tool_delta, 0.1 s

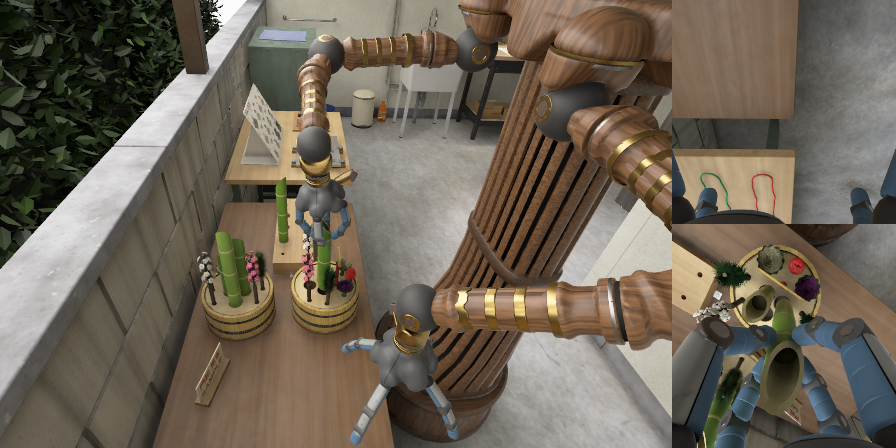R -1 652 790, 11 99 8, -13 10 -99, 32, tips 0 -25 178, 25 0 178, 0 27 179, -27 0 178. L 165 777 410, 0 100 1, 65 0 76, 195, tips 0 136 159, 138 0 162, 0 -138 162, -138 0 162. Base. Camera 1004, 3 62 79, 100 -5 0

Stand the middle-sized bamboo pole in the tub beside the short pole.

R497498505500500500485t500511494i485501492m500483491r518500491 L500500500t500500500i500500500m500500500r500500500 B500500500
